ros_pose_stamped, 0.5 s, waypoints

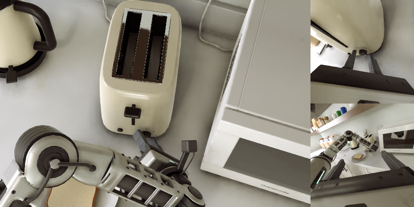R 313 -94 1189, 23 97 -7, 97 -23 -3, 110. L 499 424 954, 7 90 -44, 58 -39 -71, 35. Camera 300 90 1855, 26 40 -88, 89 -46 5
right_pose: {position: {x: 0.3130, y: -0.0938, z: 1.1893}, orientation: {x: -0.580, y: -0.446, z: -0.527, w: 0.433}}
right_gripper: {position: 0.1100}
left_pose: {position: {x: 0.4995, y: 0.4242, z: 0.9542}, orientation: {x: -0.813, y: -0.245, z: -0.189, w: 0.494}}
left_gripper: {position: 0.0351}

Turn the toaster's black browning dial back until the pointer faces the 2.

right_pose: {position: {x: 0.3130, y: -0.0936, z: 1.1893}, orientation: {x: -0.580, y: -0.446, z: -0.527, w: 0.433}}
left_pose: {position: {x: 0.4995, y: 0.4244, z: 0.9541}, orientation: {x: -0.814, y: -0.249, z: -0.193, w: 0.487}}
left_gripper: {position: 0.0141}
